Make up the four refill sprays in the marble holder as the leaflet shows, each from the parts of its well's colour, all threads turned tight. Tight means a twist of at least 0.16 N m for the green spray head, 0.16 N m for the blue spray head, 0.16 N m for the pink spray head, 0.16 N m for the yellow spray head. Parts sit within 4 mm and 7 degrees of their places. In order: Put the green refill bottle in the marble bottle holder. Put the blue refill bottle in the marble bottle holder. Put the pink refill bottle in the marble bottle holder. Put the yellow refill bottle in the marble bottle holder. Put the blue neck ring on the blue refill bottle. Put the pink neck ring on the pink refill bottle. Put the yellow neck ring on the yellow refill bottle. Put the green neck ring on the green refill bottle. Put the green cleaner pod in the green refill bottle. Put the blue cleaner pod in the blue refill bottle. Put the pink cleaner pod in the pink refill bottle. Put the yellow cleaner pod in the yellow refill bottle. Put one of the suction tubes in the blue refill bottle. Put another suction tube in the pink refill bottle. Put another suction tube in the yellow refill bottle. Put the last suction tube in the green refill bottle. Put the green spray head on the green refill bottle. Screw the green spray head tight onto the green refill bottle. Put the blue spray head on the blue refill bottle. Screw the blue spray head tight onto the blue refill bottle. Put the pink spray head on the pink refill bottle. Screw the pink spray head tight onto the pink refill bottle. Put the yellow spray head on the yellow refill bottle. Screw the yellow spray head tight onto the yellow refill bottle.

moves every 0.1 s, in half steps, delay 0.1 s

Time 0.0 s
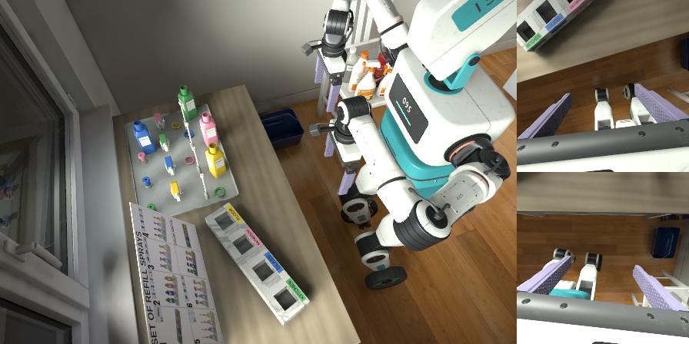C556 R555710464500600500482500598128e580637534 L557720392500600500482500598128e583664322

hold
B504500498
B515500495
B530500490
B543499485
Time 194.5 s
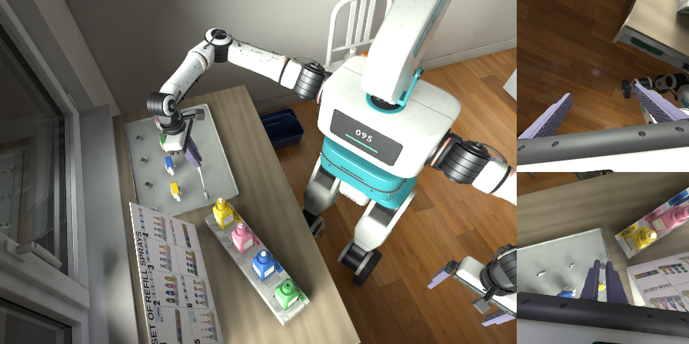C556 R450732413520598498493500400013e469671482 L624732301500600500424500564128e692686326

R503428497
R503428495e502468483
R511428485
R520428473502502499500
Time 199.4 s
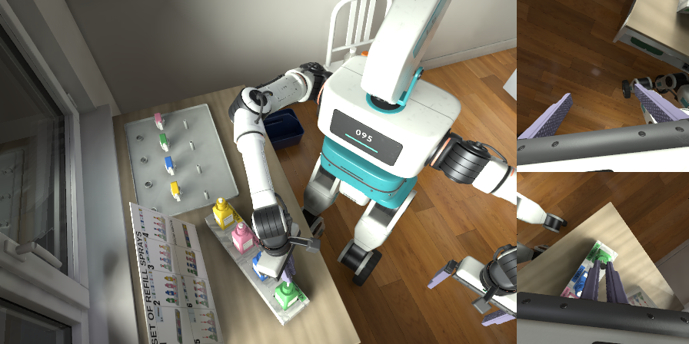C556 R519730317519598491455500411013e495658397 L624732301500600500424500564128e692686326

R500570500
R500550500
R500530500
R500514500
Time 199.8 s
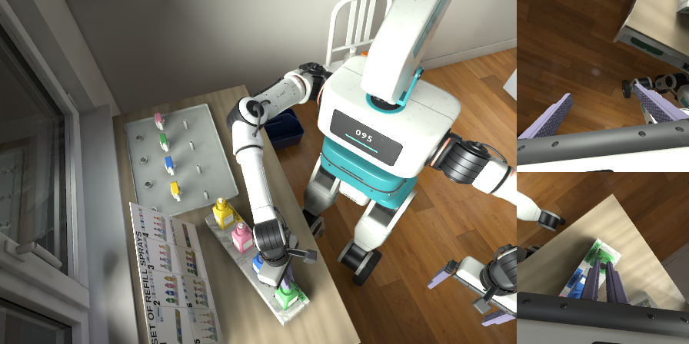C556 R519743317519598490455500410013e494663396 L624732301500600500424500564128e692686326

hold
R500500500
hold
R500500500500500500532
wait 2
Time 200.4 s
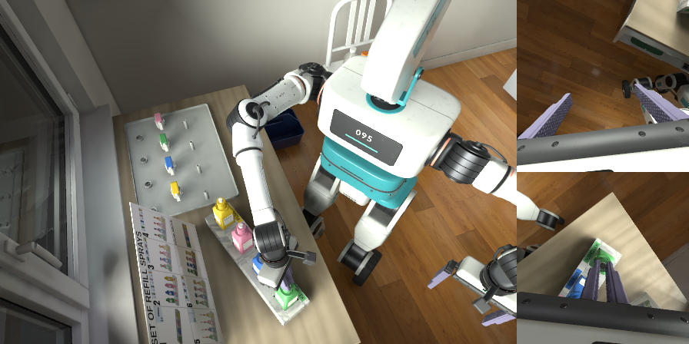C556 R519745317519598490455500410013e493664396 L624732301500600500424500564128e692686326

hold
hold
hold
R500494500
R500472500
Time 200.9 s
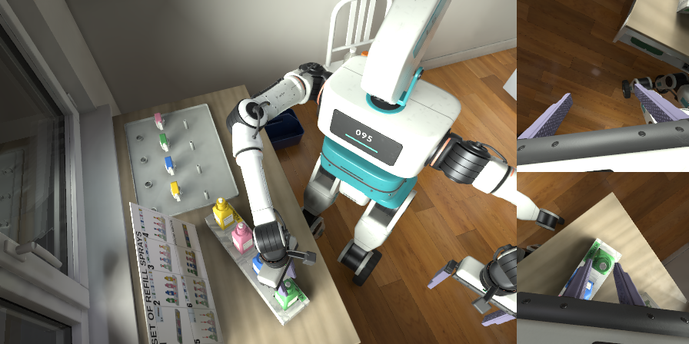C556 R519745317519598490455500410045e493664396 L624732301500600500424500564128e692686326

R495448504
R481436524500504500500
R463438546501508502500
R448464569501510502500
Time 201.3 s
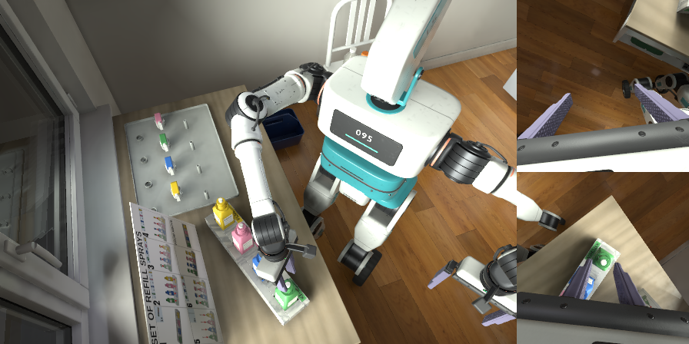C556 R518735319519598490454500411045e492658399 L625732301500600500424500564128e692686326

R440494581501510502500
R435508585503512503500
R432510585504512502500
R434510586504512502500
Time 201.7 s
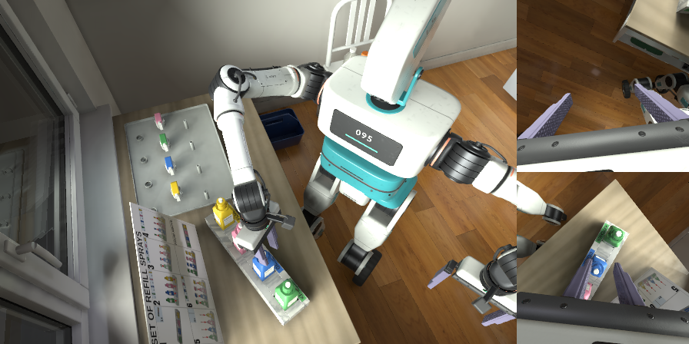C556 R505731336516598489447499415045e481652416 L624732301500600500424500564128e692686326

R434512586503512503500e468490581
R434512586504512505500
R436510586505510503500
R436510586504510502500
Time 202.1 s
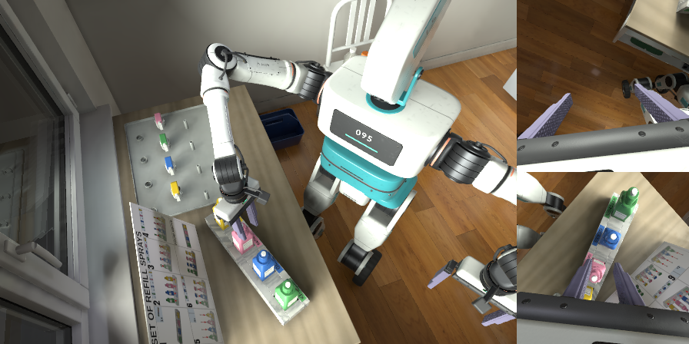C556 R489734357512599489438499421045e472651440 L624732301500600500424500564128e692686326

R434510586504512502500e475528586
R434510586504512502500e478538586
R434512586505512503500e482546585
R434510586504512505500
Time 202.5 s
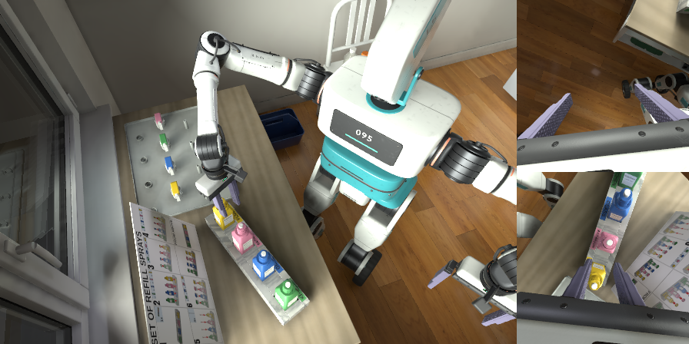C556 R474736376510599490432500427045e467659460 L624732301500600500424500564128e692686326

R435510585503512503500e498542579
R435510585504512502500e503546578
R434510586505512503500
R432510585505512503500
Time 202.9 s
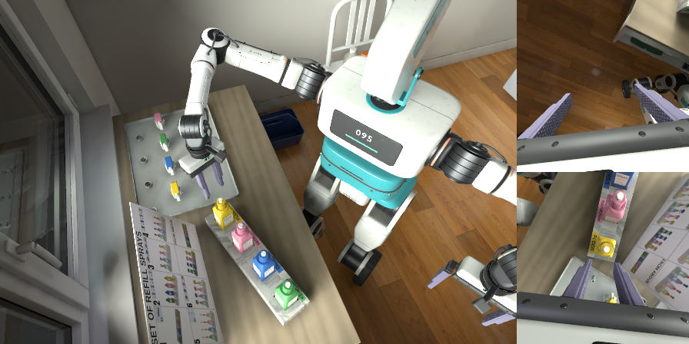C556 R460738395508599491425500434045e468668478 L624732301500600500424500564128e692686326

R434510586504512502500
R434510586503512503500
R435510585504512505500
R435510585505512503500
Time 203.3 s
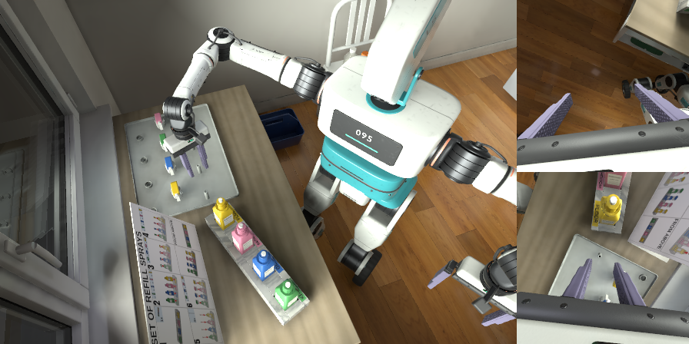C556 R446741415505600492419500441045e472677490 L624732301500600500424500564128e692686326

R434510586504512502500
R434510586504512502500
R434510586505512503500
R435510585505512503500
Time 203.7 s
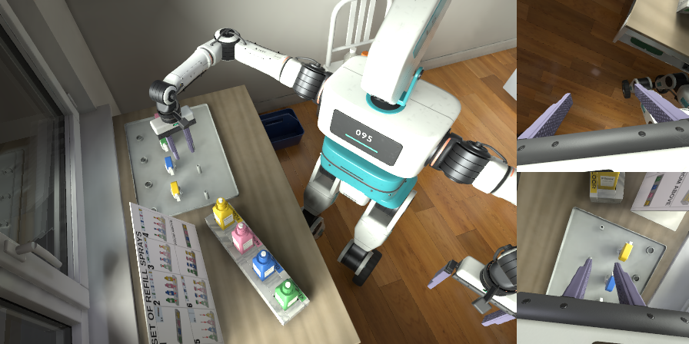C556 R431743434504600494414500449045e476682497 L624732301500600500424500564128e692686326

R435510585504512502500
R434510586504512502500
R434510586505512503500
R434510583504512505500
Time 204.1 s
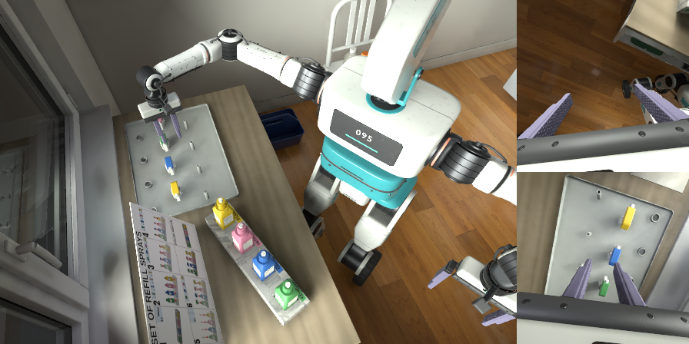C556 R417745453503600497410501457045e477684499 L624732301500600500424500564128e692686326

R435516582504512505500
R440532575505512503500
R449550563504510502500
R463568543503506503500
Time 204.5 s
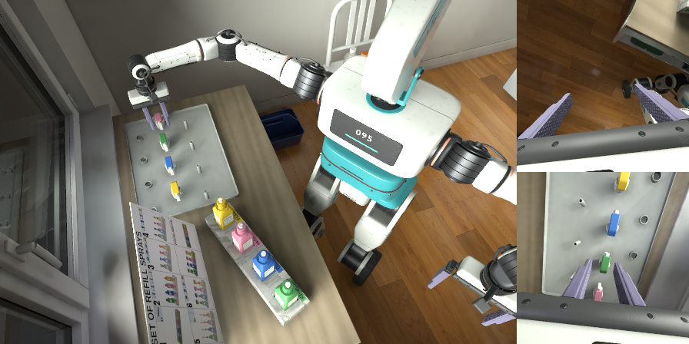C556 R404751471501600499406501465045e474682495 L624732301500600500424500564128e692686326

R476578525
R488568510
R495548504
R497524500
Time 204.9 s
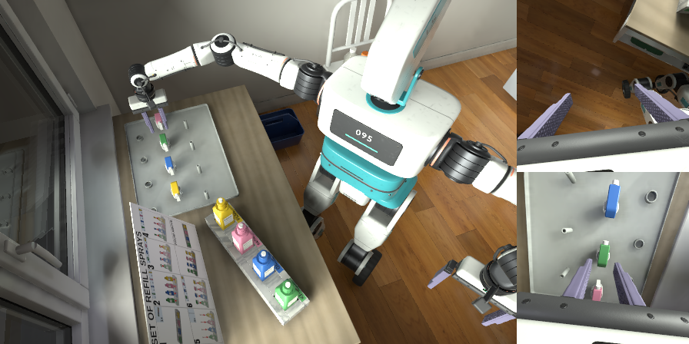C556 R400766476500600500406500467045e472684491 L624732301500600500424500564128e692686326

hold
hold
R500500500500502500500
hold
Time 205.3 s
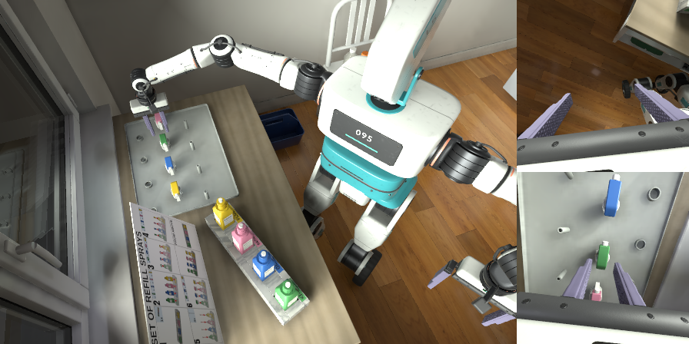C556 R400768476500600500406500467045e472684491 L624732301500600500424500564128e692686326

R502504499
R502520499
R502540499500502500500
R500548500
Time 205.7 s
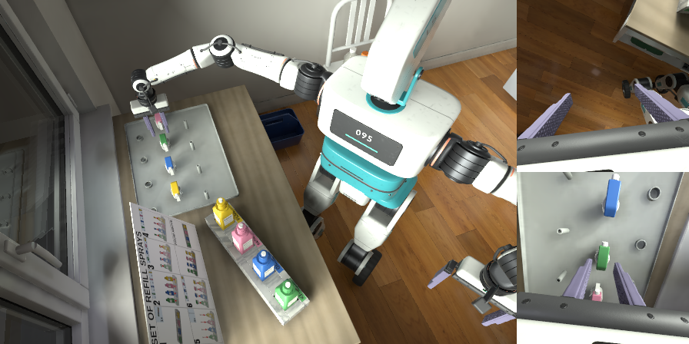C556 R400771476500600500405500468045e471685490 L624732301500600500424500564128e692686326

R500544500
R500532500
R500522500
R500512500
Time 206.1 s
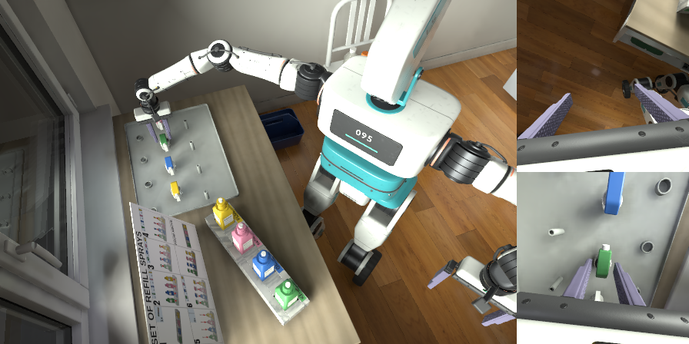C556 R400779476500600500405500469045e470687488 L624732301500600500424500564128e692686326

hold
hold
R500498500500502500460
R500500500500502500460
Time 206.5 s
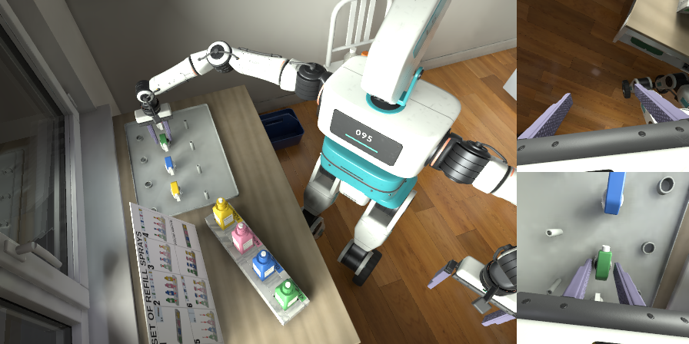C556 R400780476500600500405500469045e470687487 L624732301500600500424500564128e692686326

R500500500500500500460
hold
R500500500500500500461
hold
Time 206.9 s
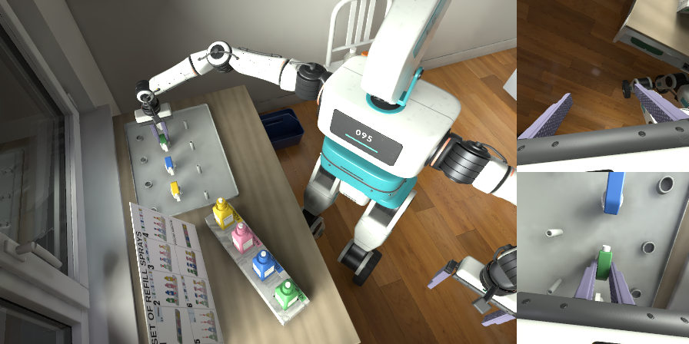C556 R400780476500600500405500469023e470687487 L624732301500600500424500564128e692686326

R500496500
R500472500
R500444500
R500418500
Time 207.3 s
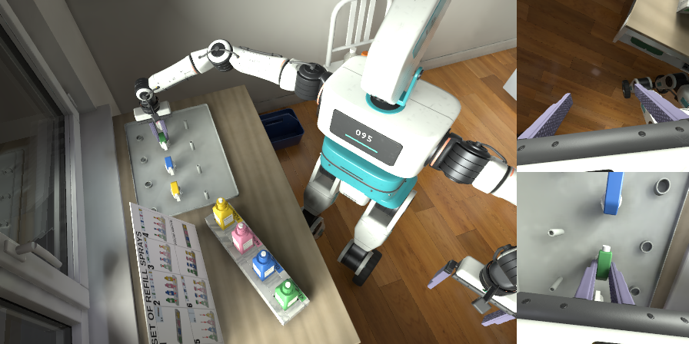C556 R400774476500600500405500469023e471685490 L624732301500600500424500564128e692686326

R500402500
R503396497502498499500
R508396491502494499500
R521404475502484499500
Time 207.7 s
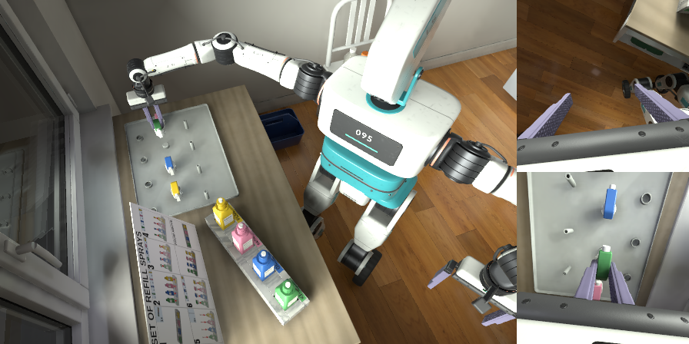C556 R400755476499600500405499468023e473683494 L624732301500600500424500564128e692686326

R534416456502472499500
R547440438502460499500
R558462423500450497500
R563478416500446497500
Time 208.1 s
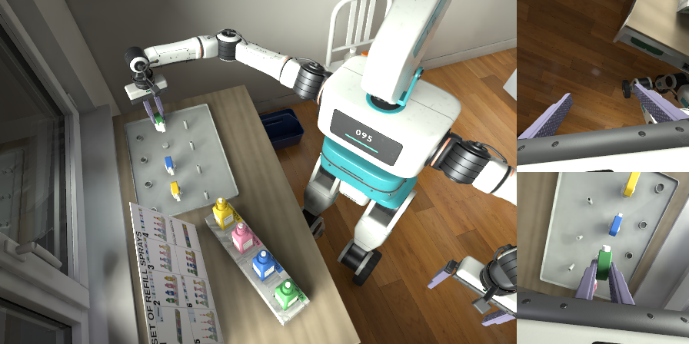C556 R410738462499600501419500442023e476682498 L624732301500600500424500564128e692686326

R565488415499444498500
R566490414497444497500
R568490413499444496500
R567490411500444497500
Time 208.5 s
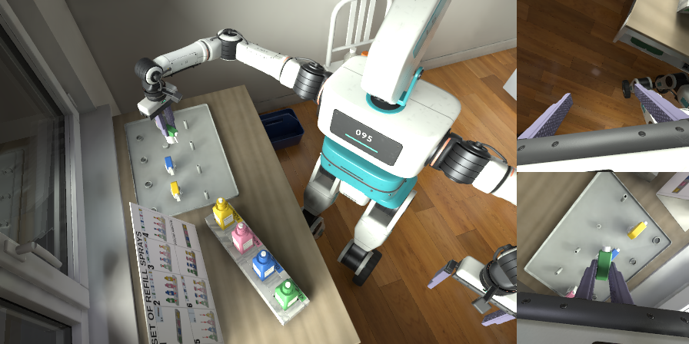C556 R422735446499600501445500416023e476682498 L624732301500600500424500564128e692686326

R566490414499444498500e489482478
R566490414499444498500e487478475
R565488412499444498500e483472464
R565490415500444497500e481476458
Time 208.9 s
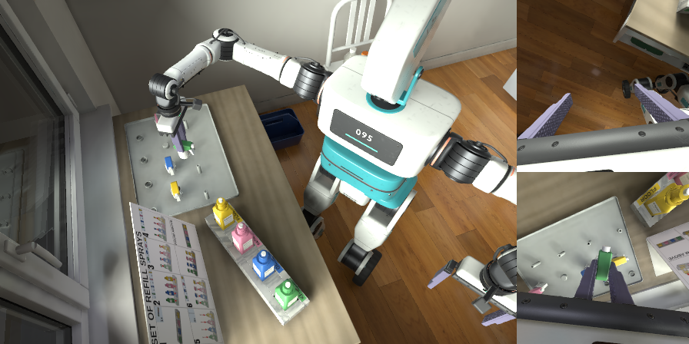C556 R437733427499600501485501401023e473679493 L624732301500600500424500564128e692686326

R565488415499444498500e482474453
R565490415499444498500
R565488415499446498500
R565488415499446498500
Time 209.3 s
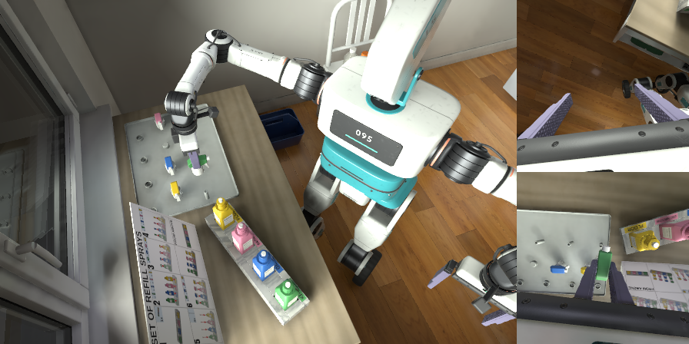C556 R451730408499600501528501404023e469673482 L624732301500600500424500564128e692687326

R565488415499446498500
R564488414499446498500
R562488415499444498500e496470420
R563490416499444498500
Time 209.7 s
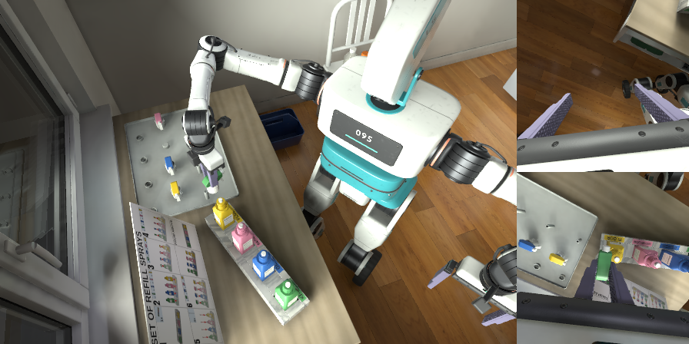C556 R467727387500600501569501428023e466665461 L624732301500600500424500564128e692687326

R565488415497446500500
R565488415499446498500
R562488415500446500500
R563490416500446500500
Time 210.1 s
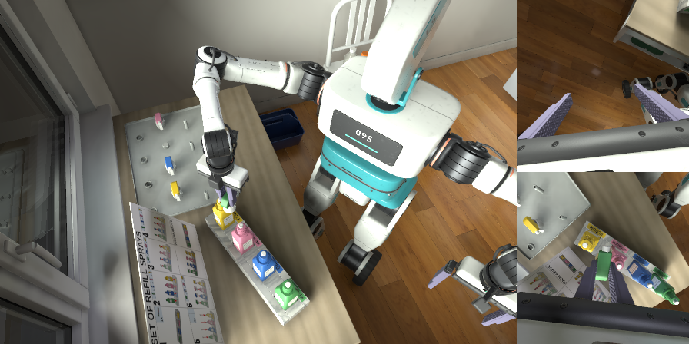C556 R479725370500600501591500457023e467662446 L624732301500600500424500564128e692687326

R565488415497446500500e528486412
R565488415497446500500e534488415
R562488415497444500500e539494413
R562490415499444498500
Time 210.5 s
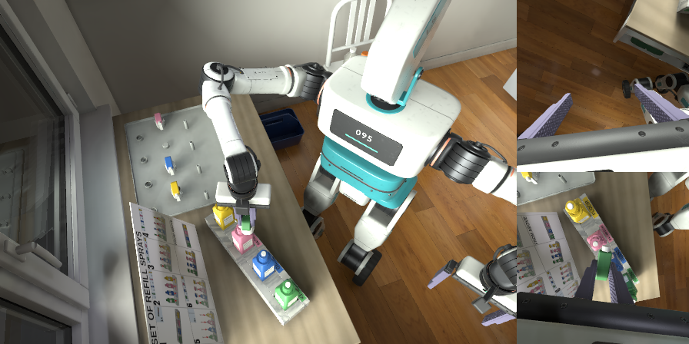C556 R493722351500600501600500498023e473659426 L624732301500600500424500564128e692686326

R563488416499446498500
R565488415498446501500
R563492416498446501500
R555514426497452500500
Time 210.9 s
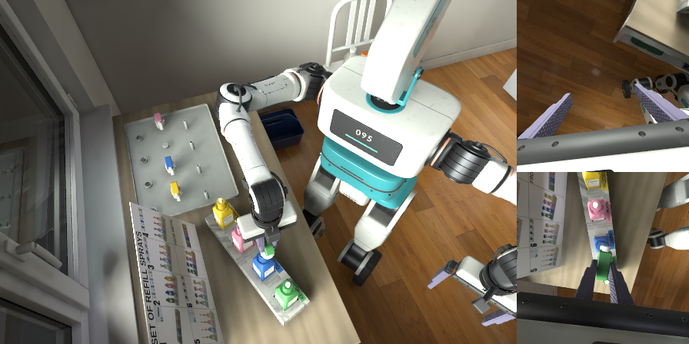C556 R507720332500600501592499540023e485660406 L624732301500600500424500564128e692686326

R544534437497460500500
R526544463497476500500
R508542485498490501500
R500526497
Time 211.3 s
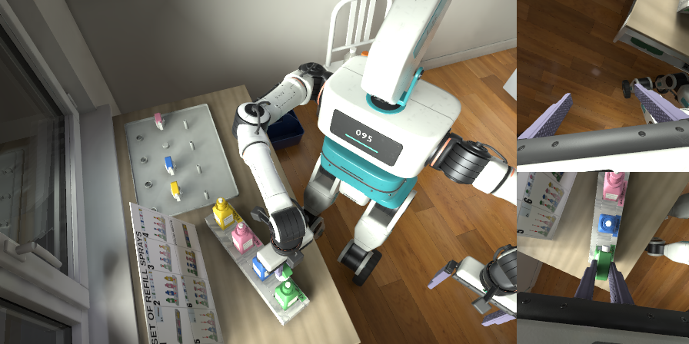C556 R515727321500600501579500561023e496664394 L624732301500600500424500564128e692686326

hold
hold
R498500501
R500500500
R506502492
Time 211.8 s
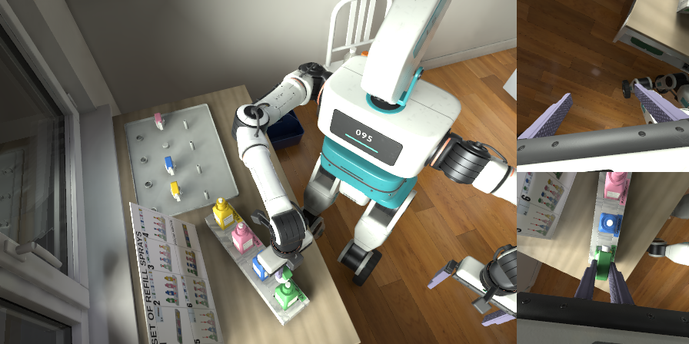C556 R515729321500600500579500562023e495666393 L624732301500600500424500564128e692686326

R514502483
R519502479
R517504480501500502500
R510514490
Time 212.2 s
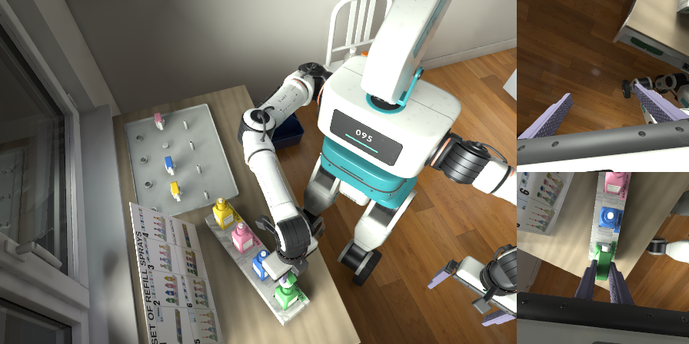C556 R519730318500600501579500562023e499667391 L624732301500600500423500564128e692686326

R502522496
R499526498
R500524500
R501514502
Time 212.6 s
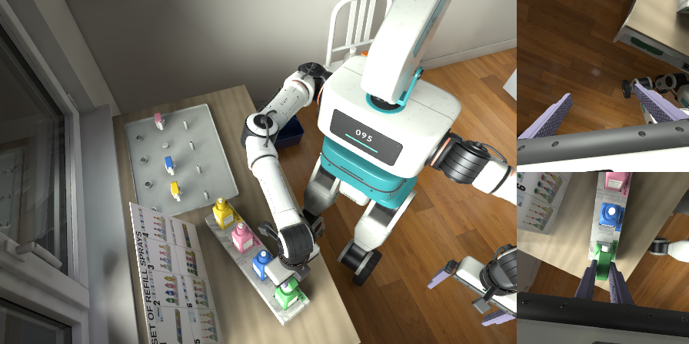C556 R519735317499600501579500562023e501669389 L624732301500600500424500564128e692686326

R500504500
hold
hold
R500508500
R501514502
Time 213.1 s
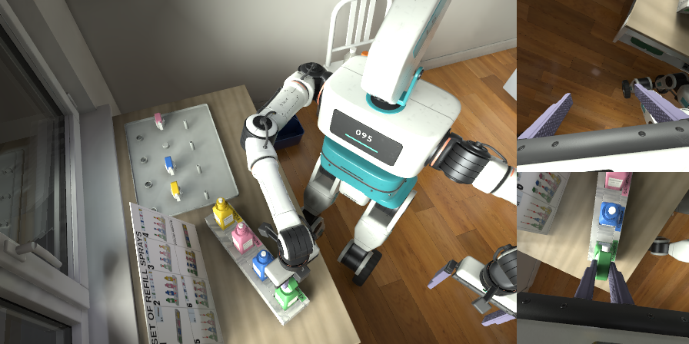C556 R519736317499600501579500562023e501670389 L624732301500600500424500564128e692686326

R500510500
hold
hold
hold
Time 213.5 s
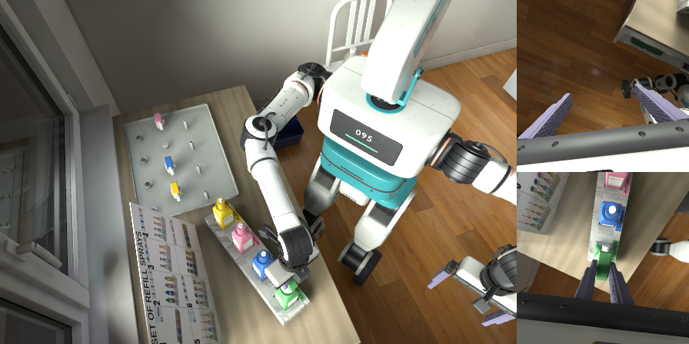C556 R519738317499600501579500562023e501671389 L624732301500600500424500564128e692686326

R501506502
R500512500500508500500
R500510500500546500500
R500508500500586500500
R500506500500604500500
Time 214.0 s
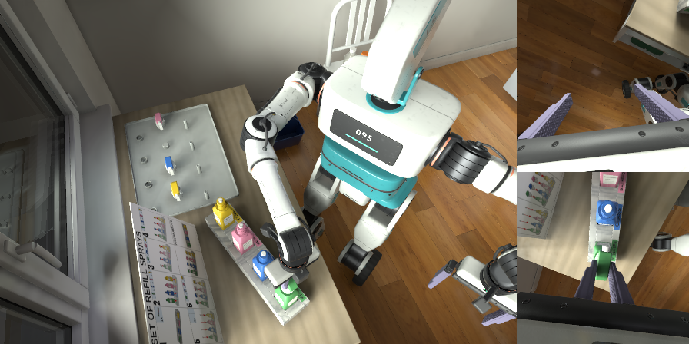C556 R519739317500600501587500549023e500671389 L624732301500600500424500564128e692686326

R500506500500608500500
R500506500500608500500
R499506498500608500500e503490500
R499506498500608500500
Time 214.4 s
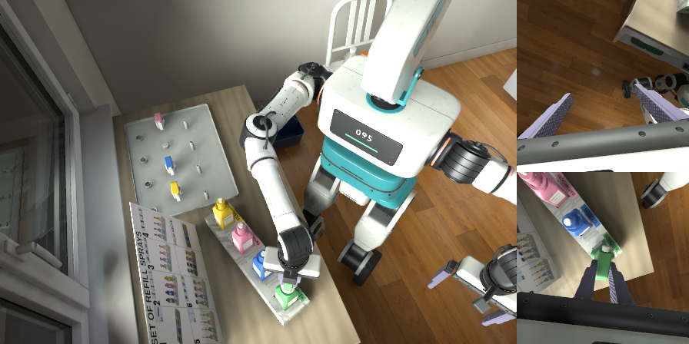C556 R520739317500600501593500463023e501669389 L624732301500600500424500564128e692686326

R500506500500608500500
R500506500500608500500
R499504498500610500500
R499504498500610500500
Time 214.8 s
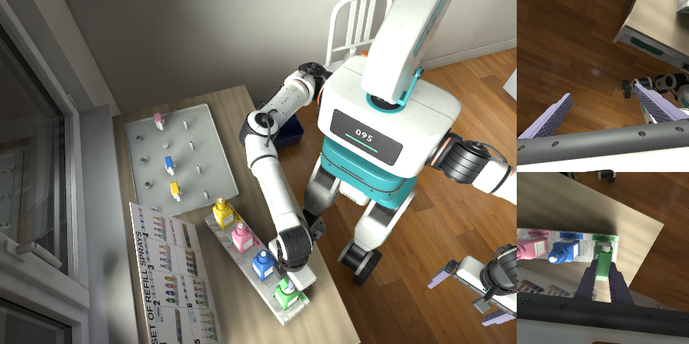C556 R520739317501600500546500411023e501668389 L624732301500600500424500564128e692686326

R499504498500608500500
R499504498500608500500
R499504498500608500500
R499504498500608500500
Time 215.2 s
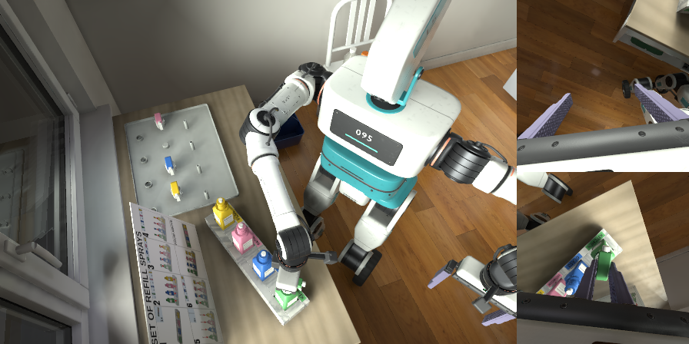C556 R520739317501600500466500406023e501666390 L624732301500600500424500564128e692686326

R499504498500600500500
R499504498500564500500
hold
hold
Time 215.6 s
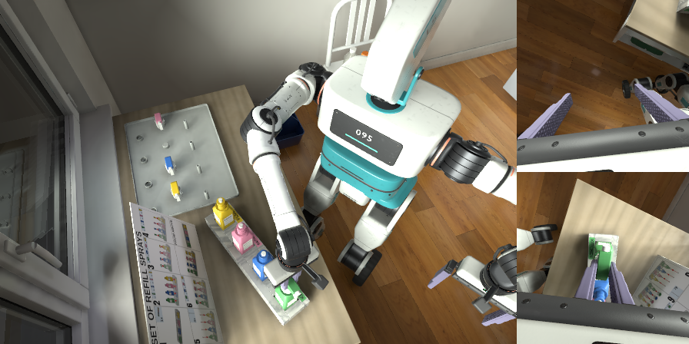C556 R519739317501600500414500448023e502664390 L624732301500600500424500564128e692686326

hold
R500504500498502501540
R500504500498502501540
R499502498500500500540
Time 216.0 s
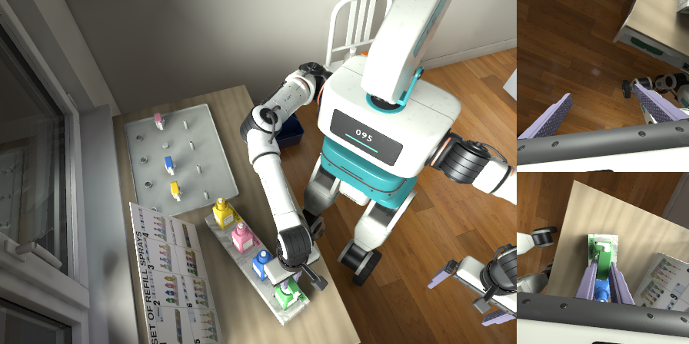C556 R520739317500600499414500449023e502664390 L624732301500600500424500564128e692686326

R499502498500500500540
R499502498500500500540
R499500498498500501540
R500500500500500500537
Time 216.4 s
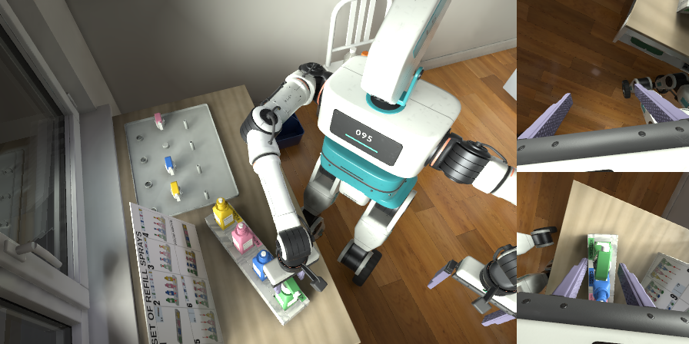C556 R519739316500600500414500449063e502664390 L624732301500600500424500564128e692686326

hold
hold
hold
R500500500500476500500
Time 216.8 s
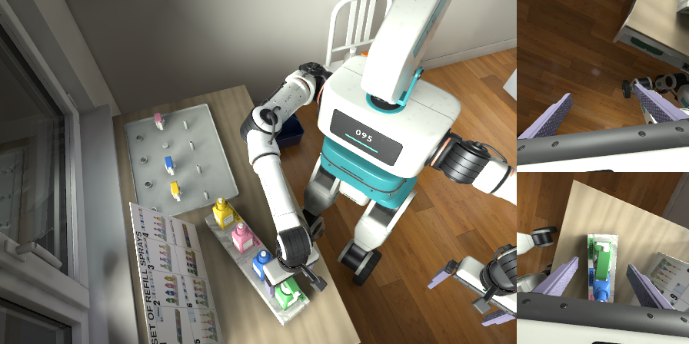C556 R519739317500600500414500449100e502664390 L624732301500600500424500564128e692686326

R500500500500430500500
R500500500500400500500
R500500500500392500500
R500500500500392500500e498504501
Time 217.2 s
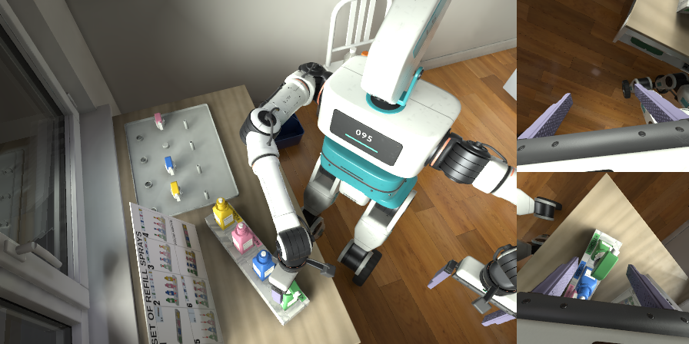C556 R519739317501600500454500411100e502666389 L624732301500600500424500564128e692686326

R500500500500392500500
R500500500500390500500
R500502500500390500500
R500502500499390498500
